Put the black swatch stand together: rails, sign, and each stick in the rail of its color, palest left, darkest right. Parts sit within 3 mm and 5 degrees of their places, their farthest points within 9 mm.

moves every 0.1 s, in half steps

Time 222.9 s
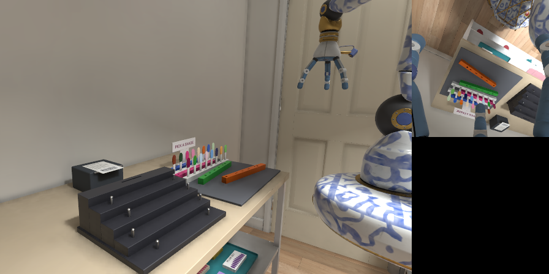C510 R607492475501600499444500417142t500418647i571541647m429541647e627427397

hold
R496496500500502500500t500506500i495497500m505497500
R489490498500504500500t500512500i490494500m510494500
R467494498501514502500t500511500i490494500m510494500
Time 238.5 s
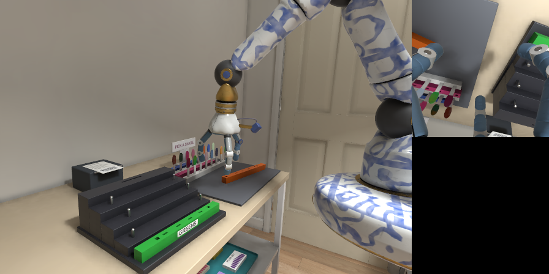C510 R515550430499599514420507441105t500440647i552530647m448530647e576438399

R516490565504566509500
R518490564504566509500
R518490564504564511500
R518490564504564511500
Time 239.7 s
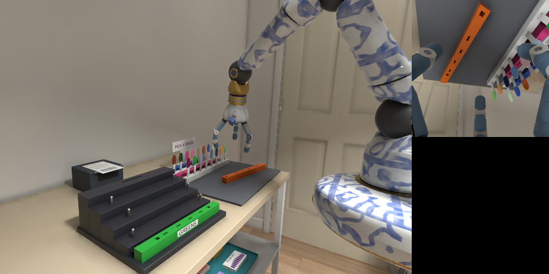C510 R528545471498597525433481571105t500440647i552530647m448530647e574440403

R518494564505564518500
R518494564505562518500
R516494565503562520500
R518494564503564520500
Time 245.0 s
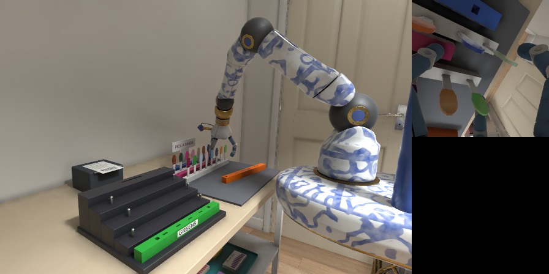C510 R519567523497594535559474576104t500440646i552530647m448530647e536459438

R505504509
R512502519
R518502532t500500501
R525504544
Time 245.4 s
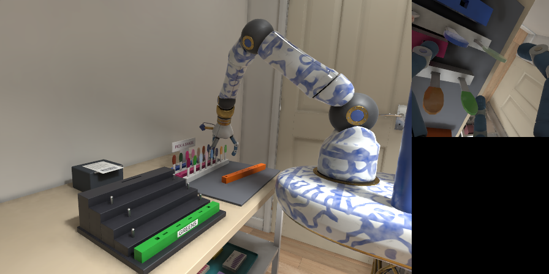C510 R522567527497594534559474577109t500433646i552530647m448530647e537459441

R533504554t500506501
R538504561t500510502
R538504561t500511502
R538504561t500512502
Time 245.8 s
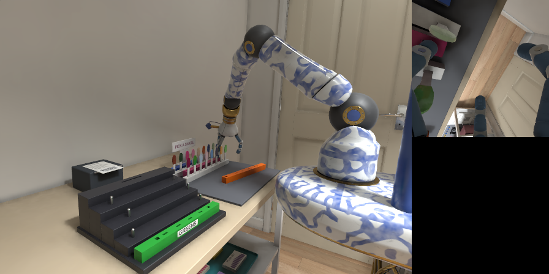C510 R529567538497594534559474577109t500433646i552530647m448530647e541461450

R539504562t500513501
R539504562t500513501
R538504561t500510500
R538502561t500508500
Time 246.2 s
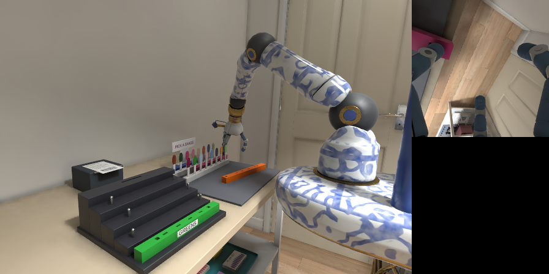C510 R537567550497594534559474577104t500441647i552530647m448530647e545464459

R539502562
R538502561
R536500557t500502500
R532500552t500500499
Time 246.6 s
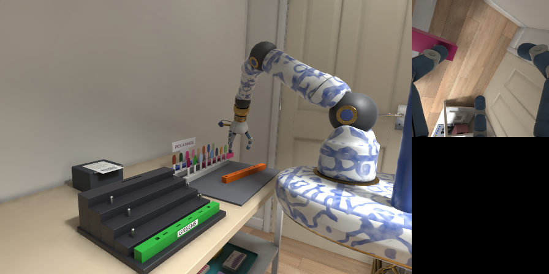C510 R545567562498594535559473576101t500445647i552530647m448530647e549469467

R526500541t500499500
R516500526t500498500
R507498512t500498500
Rt500498500
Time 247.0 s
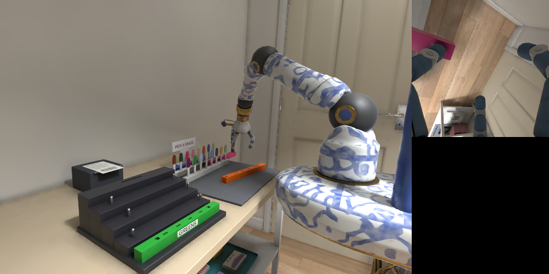C510 R548567566498594535558473576103t500442647i552530647m448530647e552472472

Rt500498500
Rt500498500
R499492498t500505500i496497500m505498500
R499480498t500511500i491495500m509495500
R495468493497510503500t500511500i490494500m510494500e491492486
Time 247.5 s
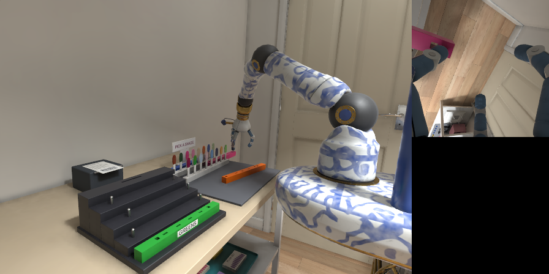C510 R548565566498594535559473576091t500448647i547527647m453527647e552471471

R489460483492528507500t500495500i490494500m510494500
R484462474487546511500i490494500m510494500
R480472469483556513500i490494500m510494500
R478484465481560512500i490494500m511494500
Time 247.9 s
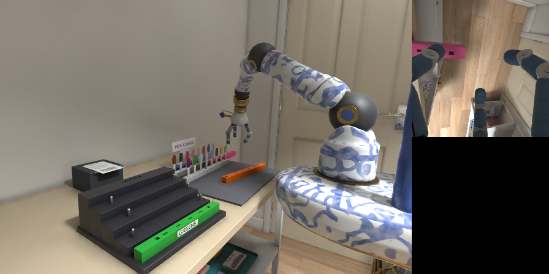C510 R544558560500596527583485553077t500441647i536520647m465520647e548470467

R476490464481562512500i489494500m511494500
R478494464482564509500t500508500i496498499m504498499
R478494465483564506500t500519499i487493495m513493495
R478496465482562505500t500506500i497498500m502499500
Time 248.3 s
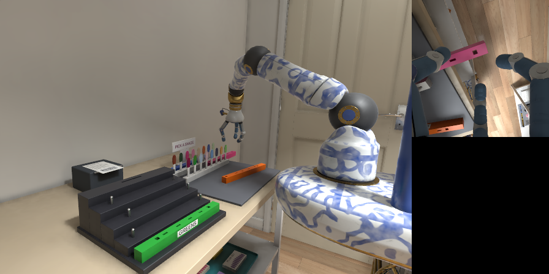C510 R539556553503599514599495511053t500453647i525514645m476514645e544473465

R478500464484564504500t500505500
R478502465485564501500t500506500
R478504465485564499500t500512500
R479514467486560497500t500512500
